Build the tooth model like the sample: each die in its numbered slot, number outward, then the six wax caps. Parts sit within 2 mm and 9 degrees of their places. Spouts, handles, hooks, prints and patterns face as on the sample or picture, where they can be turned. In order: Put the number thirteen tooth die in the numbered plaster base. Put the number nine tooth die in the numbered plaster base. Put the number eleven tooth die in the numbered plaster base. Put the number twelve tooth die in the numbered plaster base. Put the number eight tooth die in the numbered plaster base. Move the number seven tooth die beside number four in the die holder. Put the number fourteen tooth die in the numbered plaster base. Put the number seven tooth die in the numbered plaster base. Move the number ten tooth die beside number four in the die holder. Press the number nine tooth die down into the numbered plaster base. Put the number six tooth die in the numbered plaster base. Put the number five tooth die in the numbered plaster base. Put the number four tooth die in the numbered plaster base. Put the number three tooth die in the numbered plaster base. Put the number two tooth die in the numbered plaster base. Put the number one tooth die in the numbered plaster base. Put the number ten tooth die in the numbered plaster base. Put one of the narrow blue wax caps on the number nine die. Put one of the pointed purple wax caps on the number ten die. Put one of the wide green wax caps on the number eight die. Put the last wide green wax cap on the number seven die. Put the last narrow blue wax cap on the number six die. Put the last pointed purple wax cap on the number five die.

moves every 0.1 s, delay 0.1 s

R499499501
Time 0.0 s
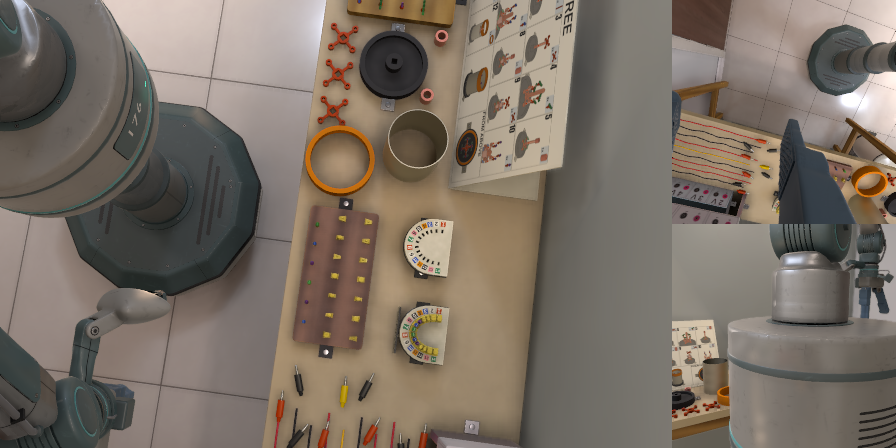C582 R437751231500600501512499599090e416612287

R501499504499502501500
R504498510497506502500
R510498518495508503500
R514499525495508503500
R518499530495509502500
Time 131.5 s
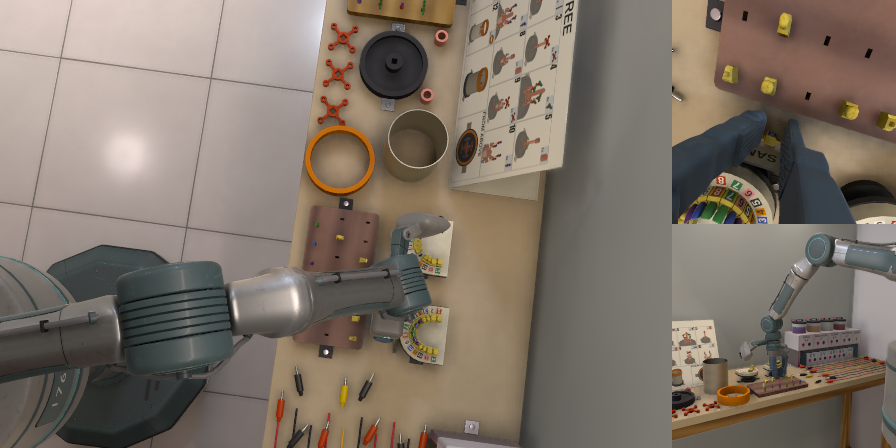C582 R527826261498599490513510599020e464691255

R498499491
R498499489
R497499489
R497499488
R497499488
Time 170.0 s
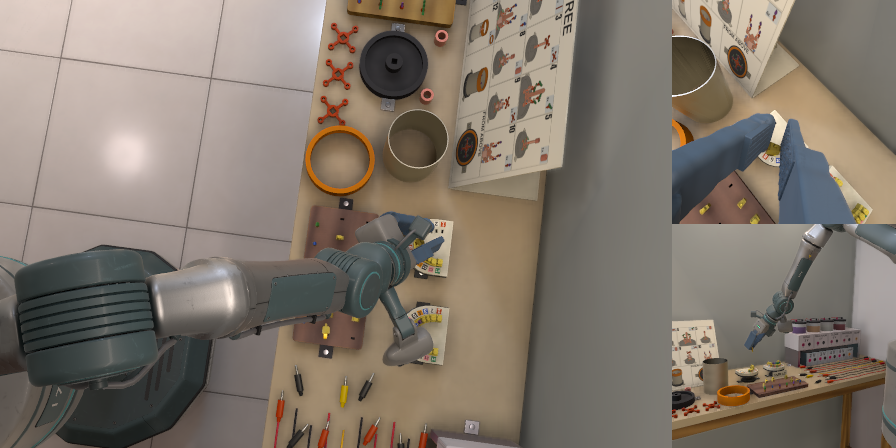C582 R544789288554577533549503413011e451662255

R503517509505485489500
R502519508505485488500
R500520506505487487500
R499521504504488487500
R499519502503490487500
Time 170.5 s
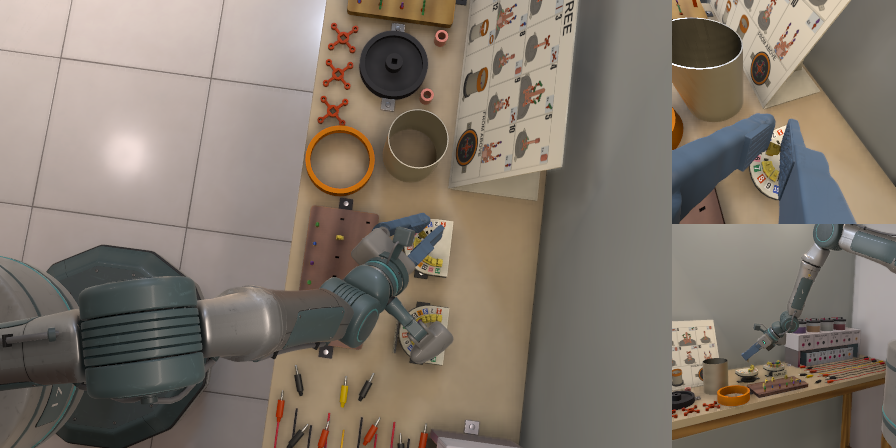C582 R546800293557562554570497429011e459676251

R499516501503493488500
R498508501502497493500
R498501500
R498498499500500499500
hold
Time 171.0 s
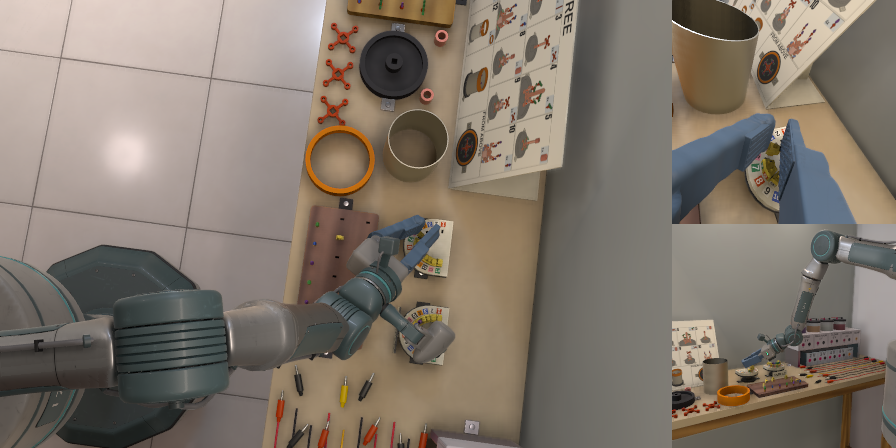C582 R546806294560552561575490435011e464687249

hold
hold
hold
R499502500500502501500
R500505500500503501500
R499505500
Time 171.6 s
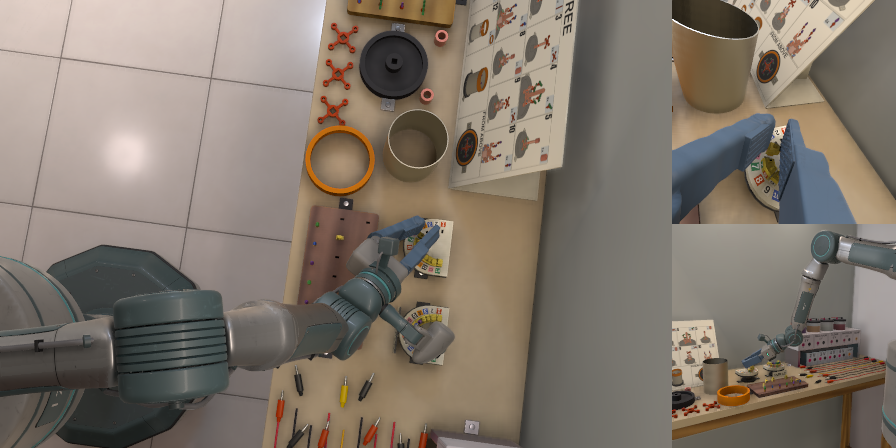C582 R546807294560552560575490434011e464687249

R499502499
R498501499
R498501499
R498502499
R499502499
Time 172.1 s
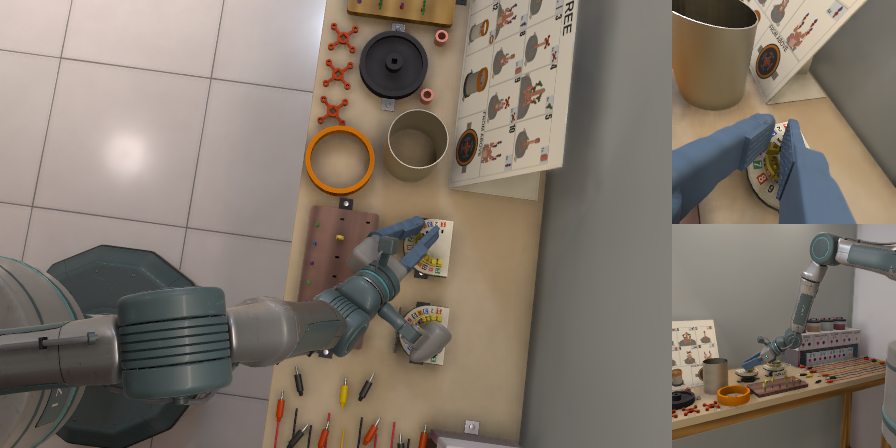C582 R546809294561552559574490433011e465689250

R499503499
R498504500
R498503500
hold
hold
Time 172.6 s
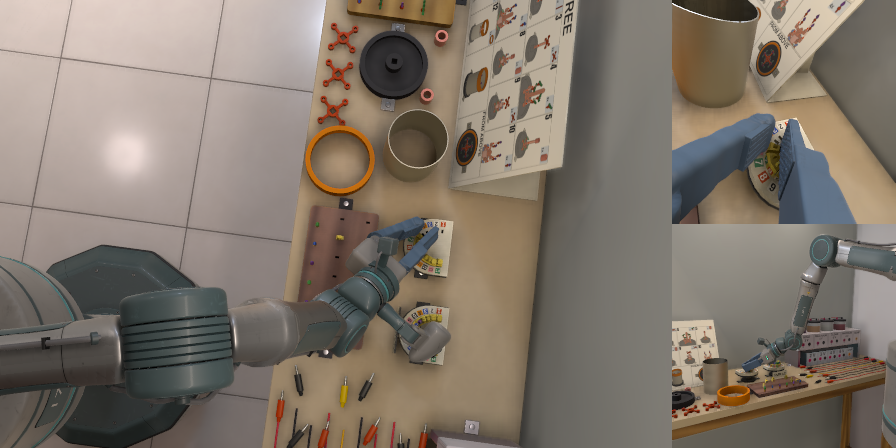C582 R546810294561552559574490433011e465690250

R498500499
R499499499499500500504
hold
R498498499500500500500
R498497499
R499496499
R499492499499500500500
